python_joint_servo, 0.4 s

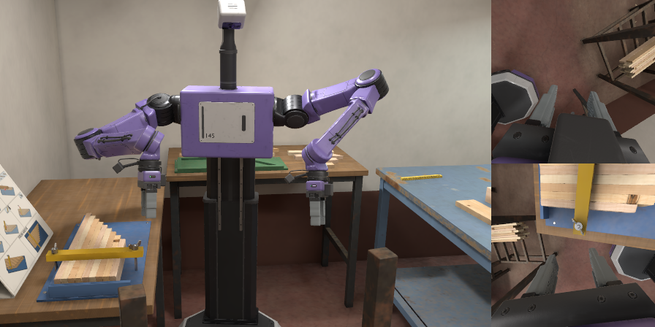R joints 61 49 119 110 25 114 81, 528 -197 1003, 26 1 -97, -88 -42 -24, 54. L joints 148 60 10 131 57 54 -58, 439 305 953, 33 3 -94, 89 -34 30, 54. Torso joints 814. Base. Camera 1846 132 1530, -96 -4 -27, -4 100 1
right.servo_j([1.070, 0.860, 2.080, 1.919, 0.444, 1.985, 1.409])
right.gripper.move(0.054)
left.servo_j([2.578, 1.047, 0.182, 2.288, 1.003, 0.936, -1.013])
left.gripper.move(0.054)
torso.move(0.814)
base.move(0.000, 0.000, 0.000)

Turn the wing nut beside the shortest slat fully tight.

finish()
